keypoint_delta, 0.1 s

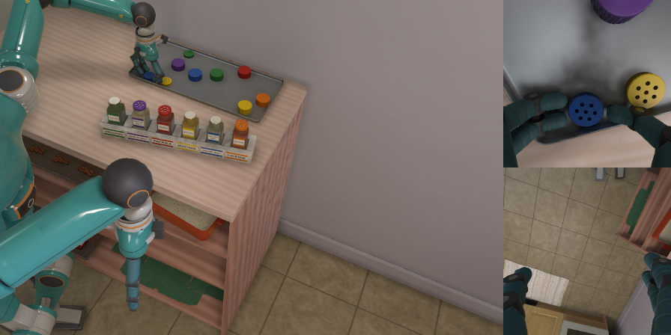R -133 797 440, 0 100 0, 5 0 100, 126, tips 0 -75 146, 12 74 147, -12 74 147. L -252 1064 1280, 0 100 0, 71 0 -71, 40, tips 0 29 129, 12 -28 130, -12 -28 130. Base. Camera 1947, 6 76 65, 100 -8 0

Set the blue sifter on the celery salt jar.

R500500500 L499503499504500497497500504t500500500i500501500m500500500 B500500500
